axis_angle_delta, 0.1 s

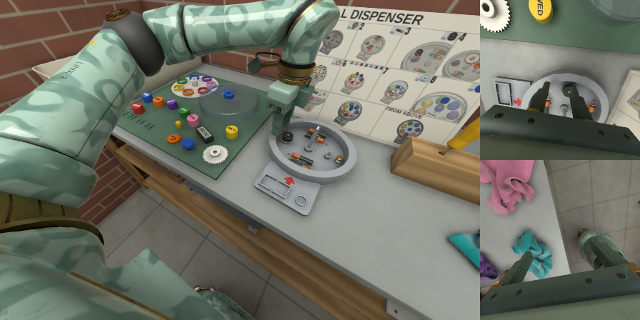R 360 -524 218, 0 1 -100, -100 -1 0, 110. L 578 126 66, 0 0 -100, 99 -13 0, 39. Base. Head 32 50. Camera 238 40 330, 54 34 -77, 53 -85 0

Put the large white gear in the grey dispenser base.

right position: 0.0 0.1 0.1; rotation: -0.96 -0.28 0.02 0.1
left position: -4.0 3.5 0.7; rotation: -0.01 0.03 -1.00 9.3
base: 0.0 0.0 0.0
